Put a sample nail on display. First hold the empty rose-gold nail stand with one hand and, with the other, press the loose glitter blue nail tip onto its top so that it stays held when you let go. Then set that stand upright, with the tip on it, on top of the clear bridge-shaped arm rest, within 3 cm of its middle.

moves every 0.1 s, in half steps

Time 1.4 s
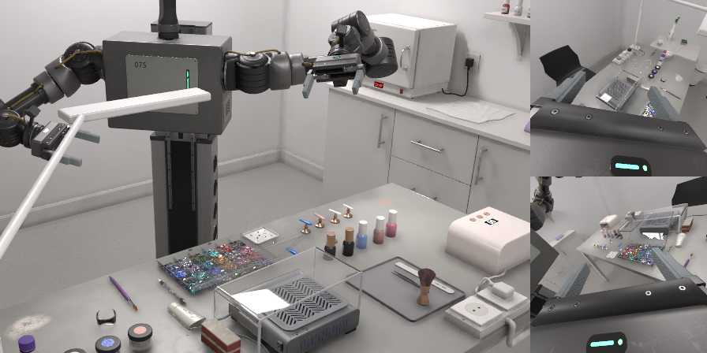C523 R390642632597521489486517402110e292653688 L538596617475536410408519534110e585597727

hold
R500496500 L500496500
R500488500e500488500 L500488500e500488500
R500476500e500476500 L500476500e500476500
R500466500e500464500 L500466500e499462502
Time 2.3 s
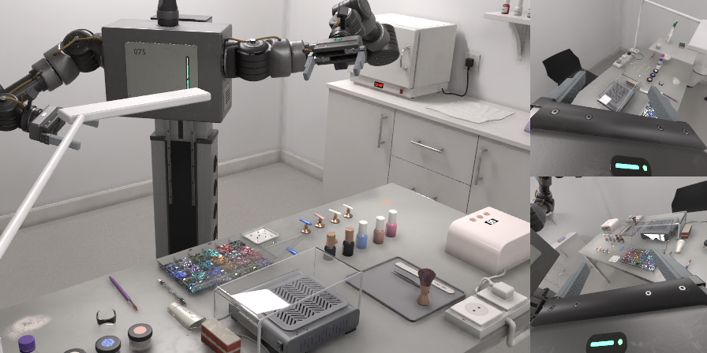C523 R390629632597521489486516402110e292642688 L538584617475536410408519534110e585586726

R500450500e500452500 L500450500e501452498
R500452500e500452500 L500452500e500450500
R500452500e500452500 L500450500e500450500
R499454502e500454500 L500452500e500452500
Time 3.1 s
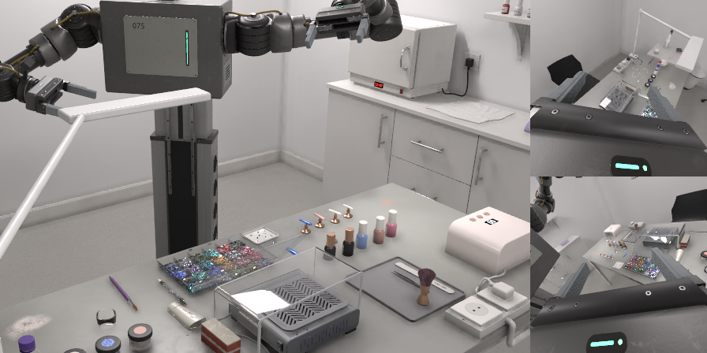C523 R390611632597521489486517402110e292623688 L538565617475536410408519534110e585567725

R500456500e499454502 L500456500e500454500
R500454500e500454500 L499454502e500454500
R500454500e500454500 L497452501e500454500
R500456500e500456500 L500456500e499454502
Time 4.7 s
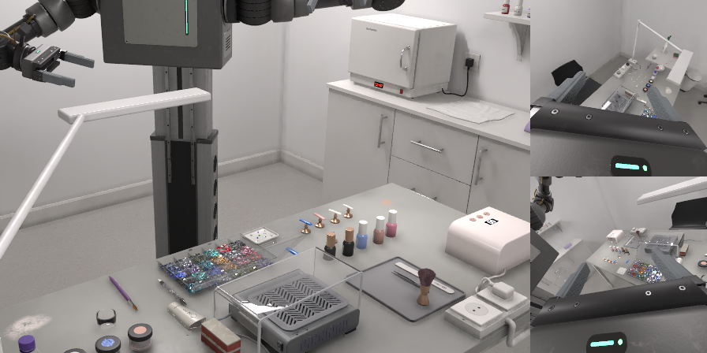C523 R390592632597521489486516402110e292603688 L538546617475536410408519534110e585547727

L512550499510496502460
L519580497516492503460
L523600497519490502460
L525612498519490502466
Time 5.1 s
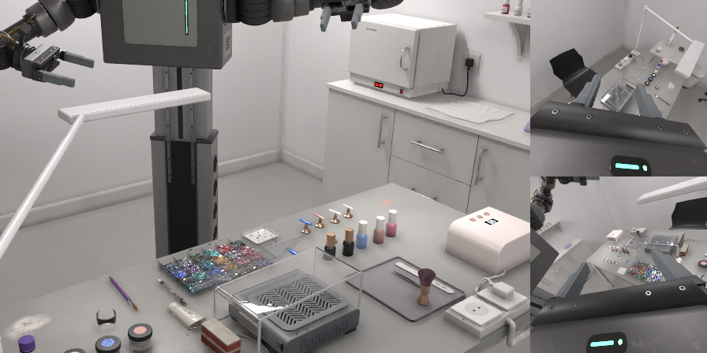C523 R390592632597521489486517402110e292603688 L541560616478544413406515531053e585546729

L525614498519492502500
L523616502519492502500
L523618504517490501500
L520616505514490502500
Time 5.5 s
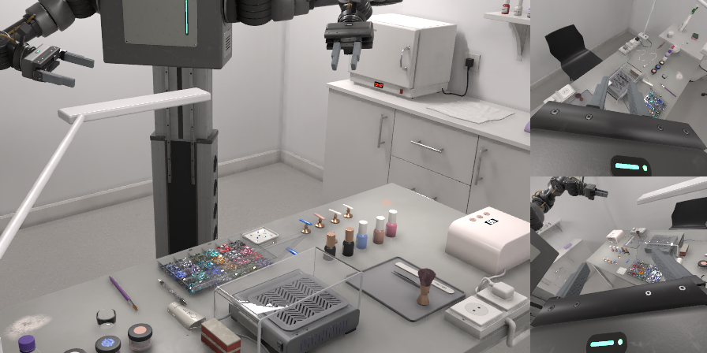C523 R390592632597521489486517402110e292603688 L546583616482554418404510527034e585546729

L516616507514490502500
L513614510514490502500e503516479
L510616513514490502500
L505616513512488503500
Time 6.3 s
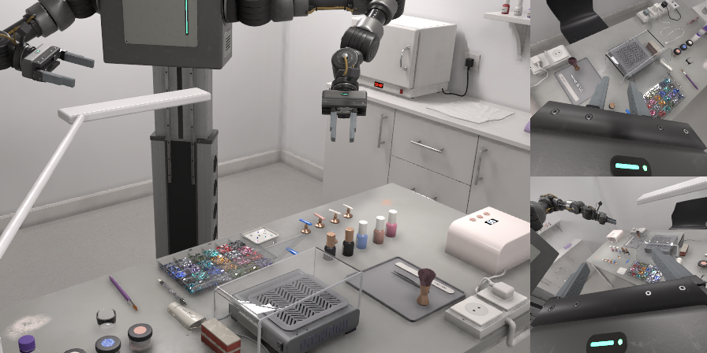C523 R390592632597521489486516402110e292603688 L548629621493567426401503512034e586553718

L483612523508478501500
L479608523506476501500
L472608523505474502500
L468608523505472502500
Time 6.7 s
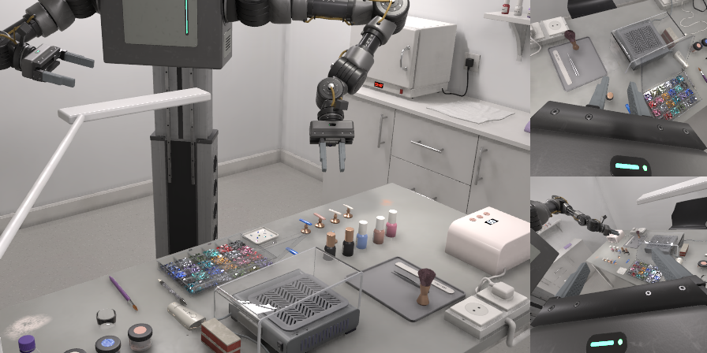C523 R390592632597521489486516402110e292603688 L545648625502570429400502499034e585562705

L463606523504468502500
L461602524502466501500
L457602527502466501500e448618415
L458600525502464501500e436624423
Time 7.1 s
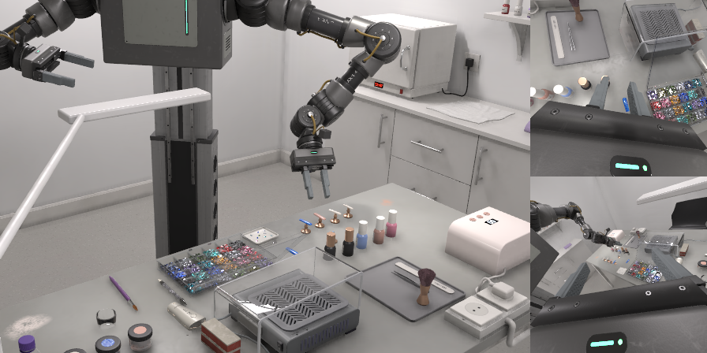C523 R390592632597521489486517402110e292603688 L536672630518572433403500474034e578582688

L455598522502462501500
L454596523502462501500
L455592522500464500500
L463580514498470499500
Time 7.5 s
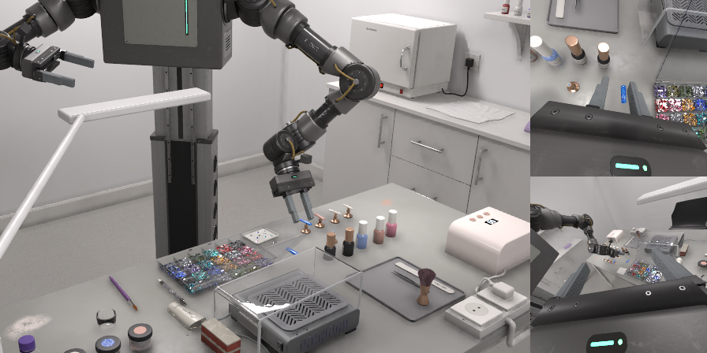C523 R390592632597521489486517402110e292603688 L528691635533574441413500451034e563607677

L473566506498478499500
L486552498
L495538498500496500500
L499520497
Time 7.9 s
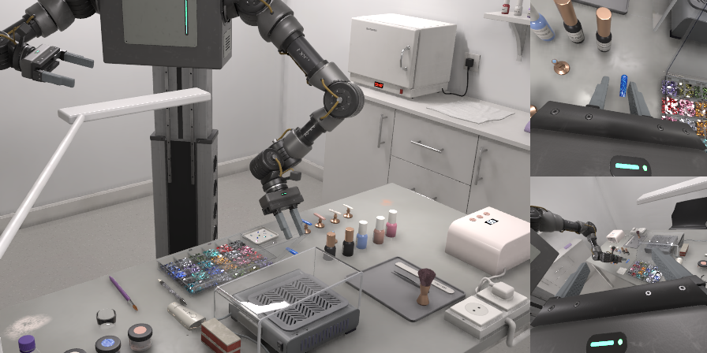C523 R390592632597521489486517402110e292603688 L524702636539573444418500443034e555617679

hold
hold
hold
hold
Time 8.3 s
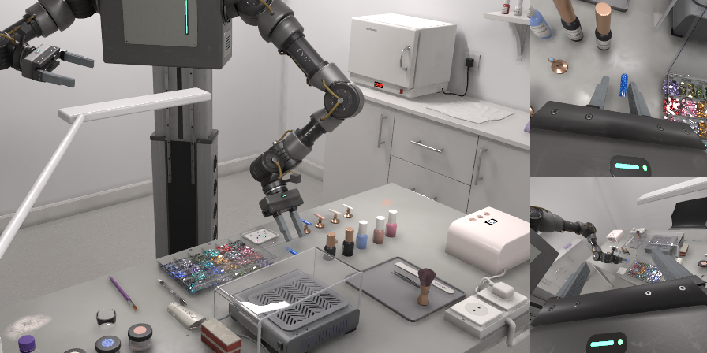C523 R390592632597521489486517402110e292603688 L524703636539573444418500443034e555617679

hold
L500500500
L496504498500498500500
L492506499
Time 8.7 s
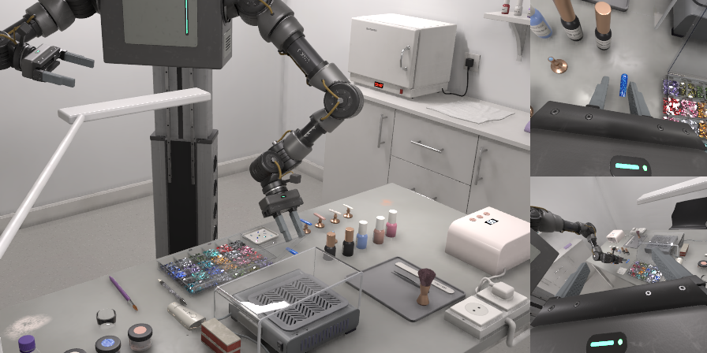C523 R390592632597521489486517402110e292603688 L523704635539573444418500442034e555618680

L490508498500496500500
L492508499
L492508499500496500500
L492508499
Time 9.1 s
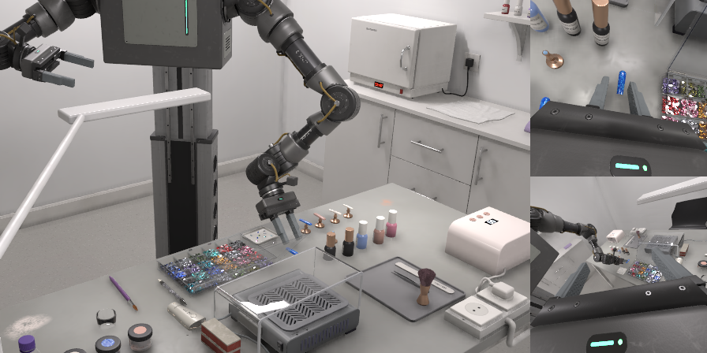C523 R390592632597521489486517402110e292603688 L522705635540573445419500441034e553620679

L491508496500496500500
L493510497
L495510498
L497508501500498500500
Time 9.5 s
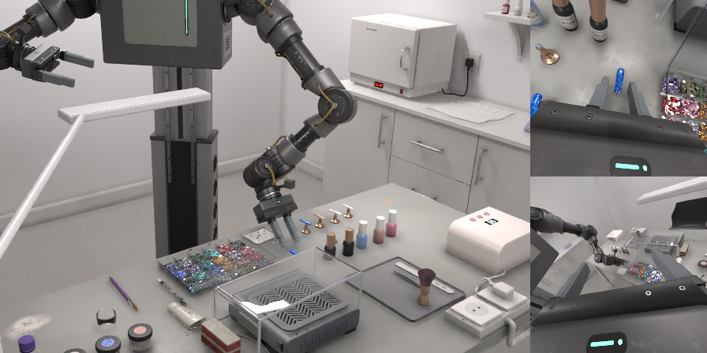C523 R390592632597521489486517402110e292603688 L521707635542573446421500439034e551622680

L498508499
L499508497
L501508498
L501506498
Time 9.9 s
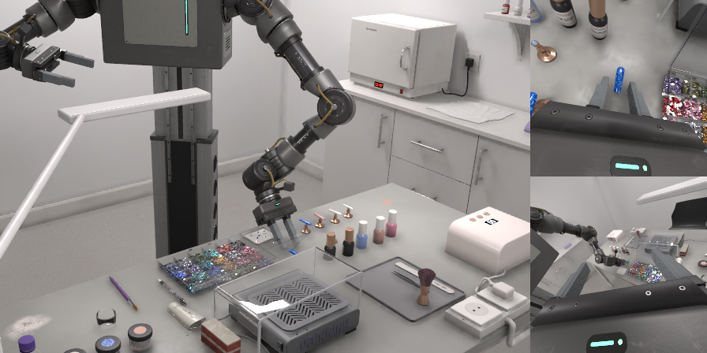C523 R390592632597521489486517402110e292603688 L520709634542573446421500439034e551623681

L500504500
L500504500
L500506500
L501506498
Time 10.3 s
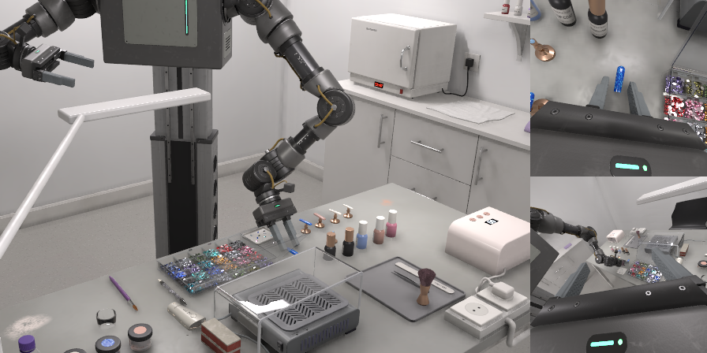C523 R390592632597521489486516402110e292603688 L520709634542573446421500439034e551624682

L501506498
L500500500
hold
hold
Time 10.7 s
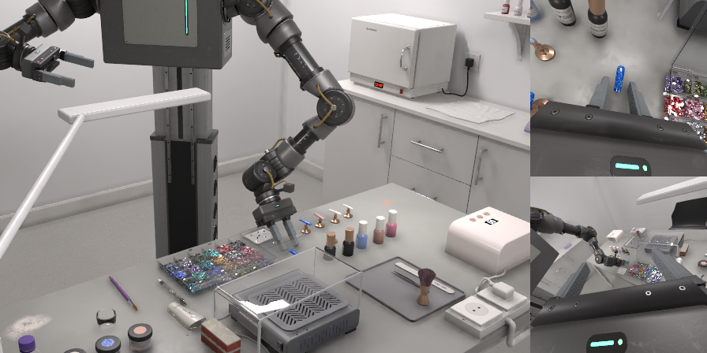C523 R390592632597521489486517402110e292603688 L520709634542573446421500439034e550624681

hold
hold
hold
L501500498500500500495
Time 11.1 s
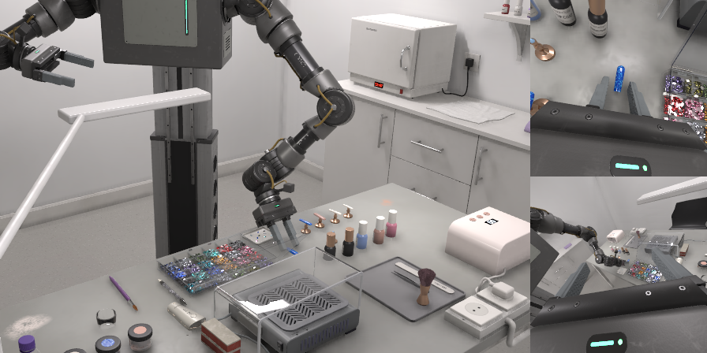C523 R390592632597521489486516402110e292603688 L520709634542573446421500439034e550624682

hold
hold
hold
L500500500500500500495
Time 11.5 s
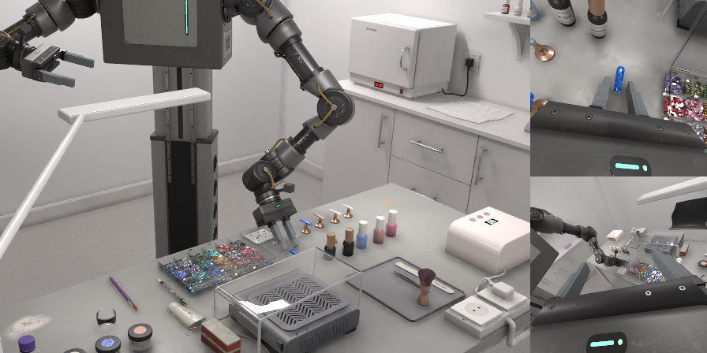C523 R390592632597521489486516402110e292603688 L520709634542573446421500439029e550624682

hold
L500500500500500500495
hold
L500500500500500500495
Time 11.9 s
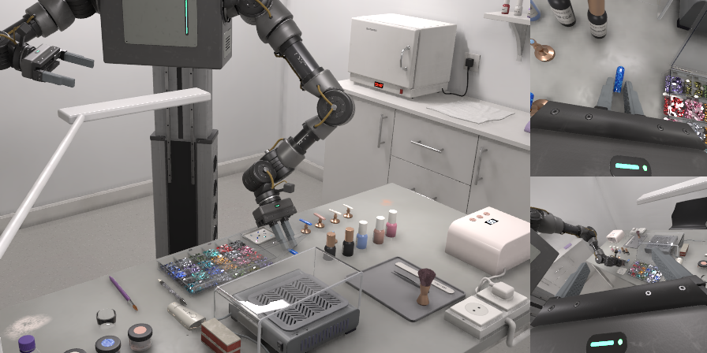C523 R390592632597521489486517402110e292603688 L520709634542573446421500439014e550624682

hold
L500500500500500500496
hold
L500500500500500500496
hold
R506504501500500500495 L500492500500504500500
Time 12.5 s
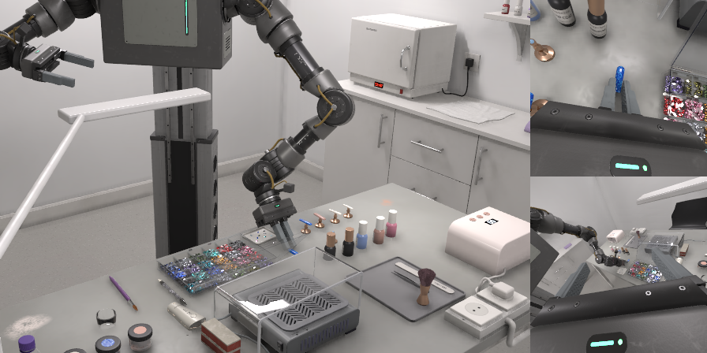C523 R390592632597521489486517402110e292603688 L520709634542573446421500439012e550624682

R515514500499498502500 L498478499500512500500
R528526501498498504495 L495468496500520500500
R539538500498496505500 L492468494500528500500
R549548502497496507495 L489468491500534500500
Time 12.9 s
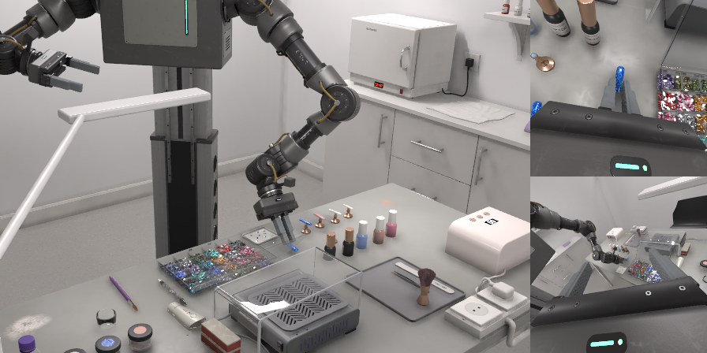C523 R394595632597522490486516402101e295606686 L520705634537573442416500446012e554619679

R556554501497494507500 L488468488500538500500
R560558503499494508495 L486468487500540500500
R560558503499494508500 L484470491500542500500
R560558503496496509495 L481470489500542500500
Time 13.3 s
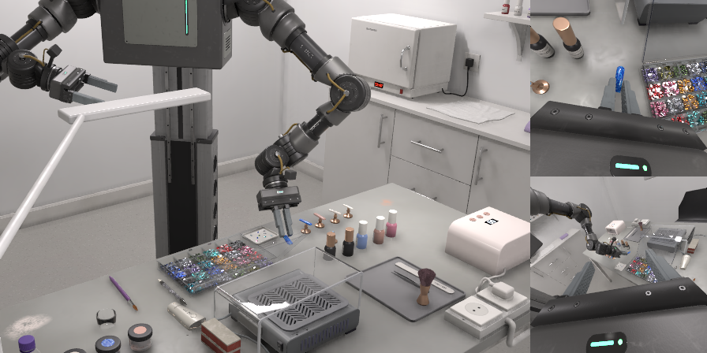C523 R405606633596527494490513401091e303611681 L517699631521573435405500470012e560611678

R558558502496496509500 L480472491502540501500
R560558503497494507495 L480470491501540503500
R559558500497494507500 L481472494499540502500
R559556500497496507495 L481474494500540500500
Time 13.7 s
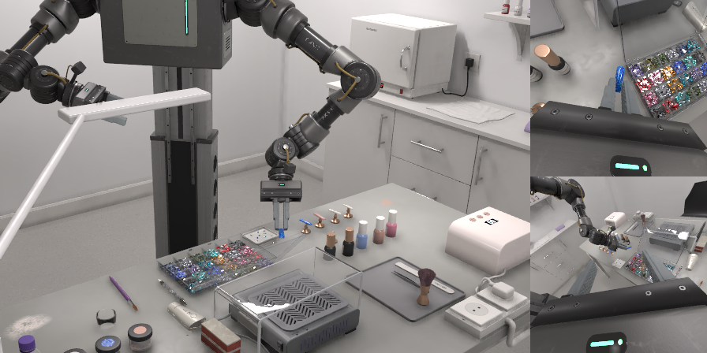C523 R418619633595532497493510401081e311616677 L513692629500573432400500500012e566602679

R560558503496496509500 L478474495500540500500
R558558502496496509495 L477474496502540501500
R558558502499494508500 L477474498502540501500
R558556502499494508495 L477474498500540500500
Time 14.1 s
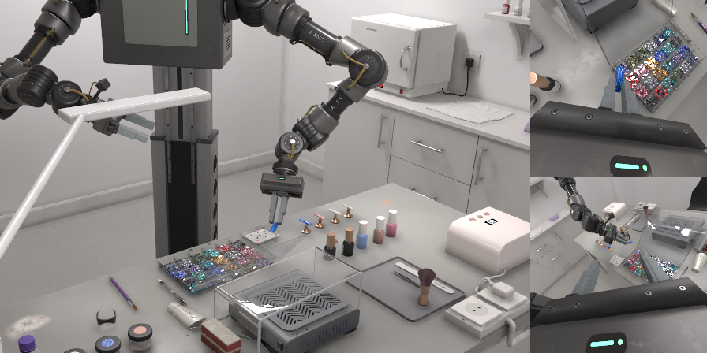C523 R430630633593537499496508400071e321620674 L509687628482573435404500527012e571594679

R560558503497494507500 L476474500500542500500
R558556502496496509495 L478476501499540502500
R558558502496496509500 L477478503501540503500
R558556502496496509495 L476480505502540501500
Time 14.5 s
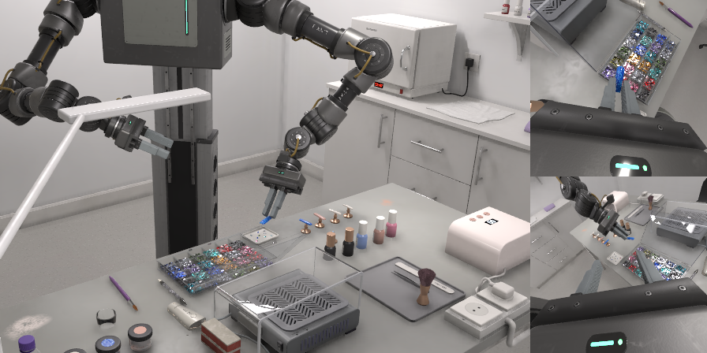C523 R441640634591542502500506400061e332623670 L504683628466573441413500550012e574587680

R558558502497494507500 L475480506500540500500
R558556502497494507495 L474480508500540500500e504472491
R558556502496494509500 L474482508500540500500
R558556502496494509495 L476482509500540500500
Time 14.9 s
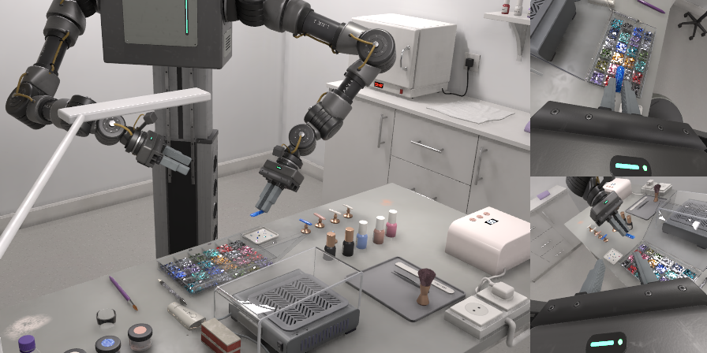C523 R453652634589546505504503400051e344624668 L500679630451573452430500571012e575582679

R558558502498494510500 L475484513502540501500
R560556503498496510495 L474484515502540501500
R560554503497496507500 L469486515500540500500
R557550504497496507495e568506500 L471488516500540500500
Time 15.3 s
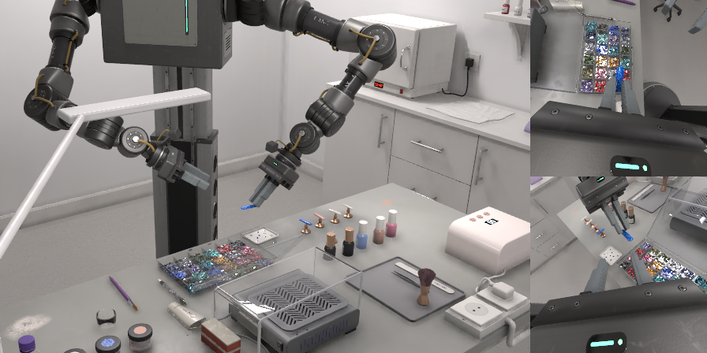C523 R466664635585552508508502400041e357624665 L494676633439573469455500589012e574580676

R555546505498496505500e565504501 L474490515500540500500
R549536504498498505494 L476492515500538500500
R541528505498498505500 L476494514500536500500
R535518505 L482496512500528500500
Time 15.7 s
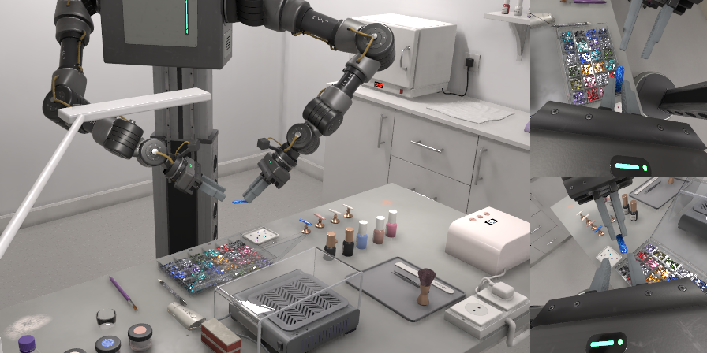C523 R476672636583555509510500401030e369624665 L489674636433573486479500598012e572579672

R533510504 L487498510500522500500
R530506502 L490498507500512500500
R525502503
R518502504
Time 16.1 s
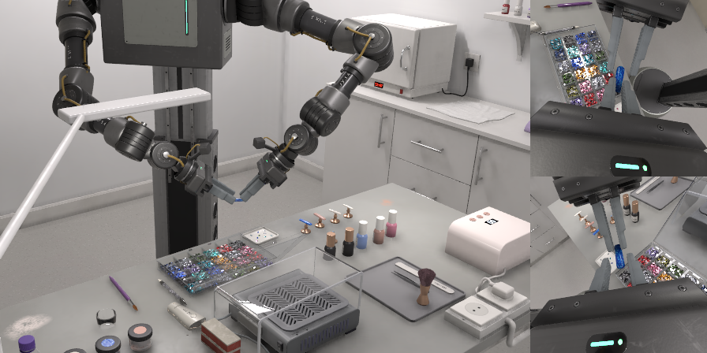C523 R482674636582556509510500401030e375623665 L487674637432573493489500599012e571579669

R508500501
hold
hold
R498500499
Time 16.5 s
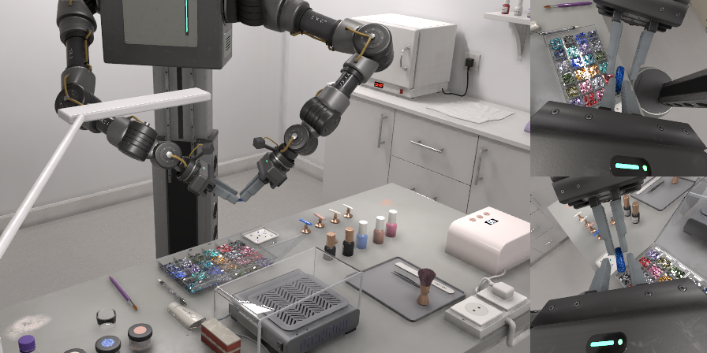C523 R483674637582556509510500401030e376623665 L487674637432573493489500599012e571579669

R501502498500500500494
hold
hold
R498498499500500500494
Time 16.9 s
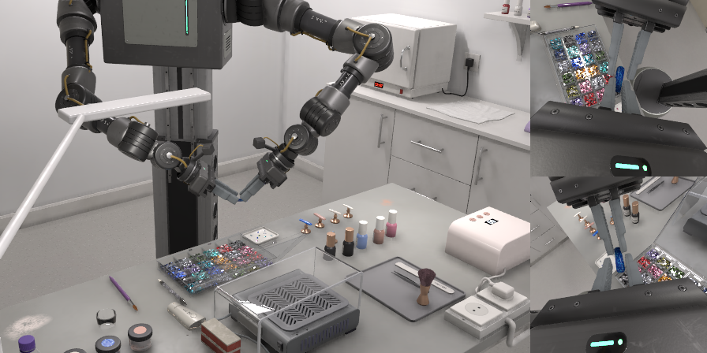C523 R483674636582556509510500401024e376623665 L487674637432573493489500599012e570579669

hold
R498500499500500500494
hold
R500500500500500500495
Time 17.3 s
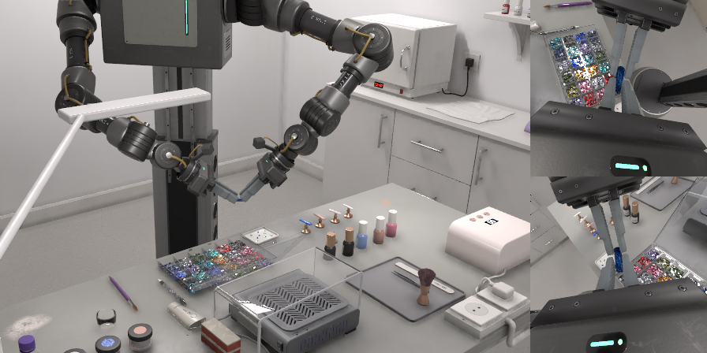C523 R483674636582556509510500401014e376623665 L487674637432573492489500599012e570579669

hold
R499500502500500500495
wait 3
L500498500500502500518
hold
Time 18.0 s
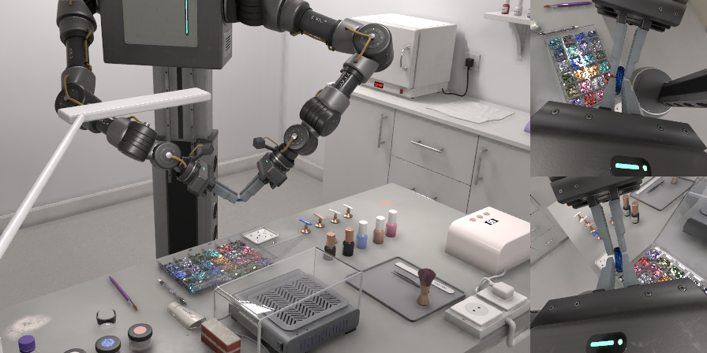C523 R483674636582556509510500401014e376623665 L487674637432573493490500599012e570579669

R500500500 L500498500500500500500
L500500500
hold
hold
L502500501
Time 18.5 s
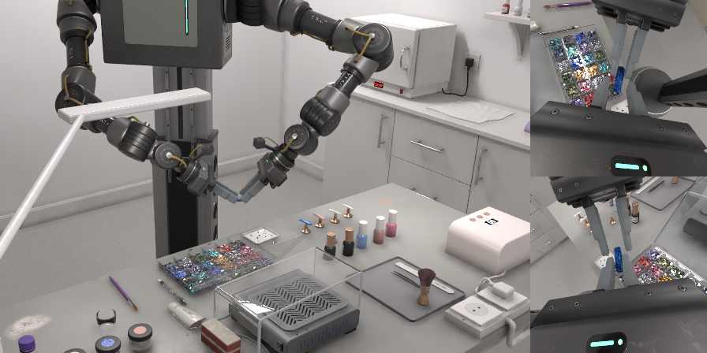C523 R483674636582556509510500401014e376623665 L487674637432573493490500599030e571578669

L519496502
L542494504500498500516
L564496509500490500500e527478538
L573502513500482500500
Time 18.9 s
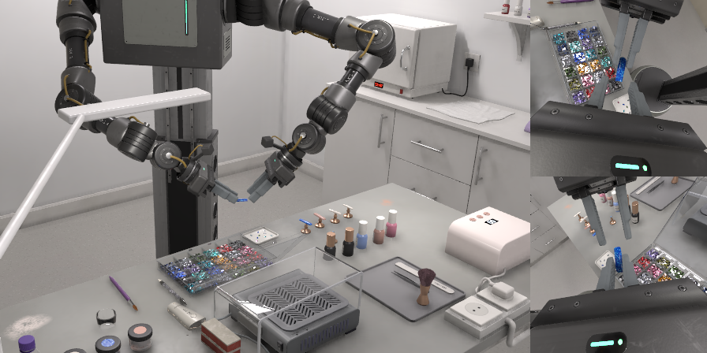C523 R483674636582556509510500401014e376623665 L494673637432573491487500599044e574576673

L572508515499472502500
L568512515499466502500
L568512515499462502500
L566514514497462501500
